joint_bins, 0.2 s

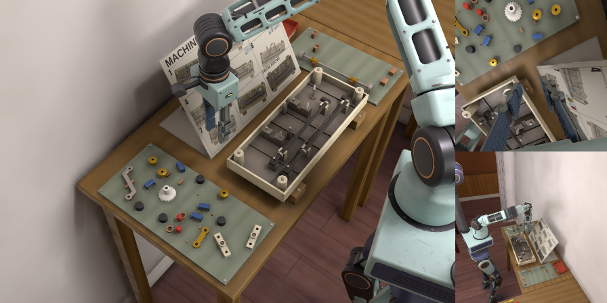R joints 56 59 71 105 -62 67 156, 510 -63 130, 0 0 -100, 88 -47 0, 38. Torso joints 442. Base. Camera 160 663 1093, 25 -56 -79, -92 -40 -1

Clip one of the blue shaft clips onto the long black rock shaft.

102 137 119 103 128 131 137 70 128 128 128 128
